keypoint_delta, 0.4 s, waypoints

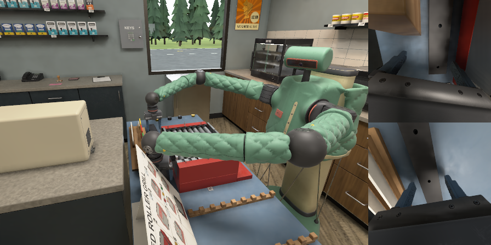R -206 581 1241, 0 100 -1, 94 0 34, 70. L -116 576 714, 1 97 22, 100 -3 6, 104. Base. Camera 613, 0 40 92, 100 0 0

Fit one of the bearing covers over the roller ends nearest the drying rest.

R501500500498500501498501500 L501508502500500499500500499 B500500500
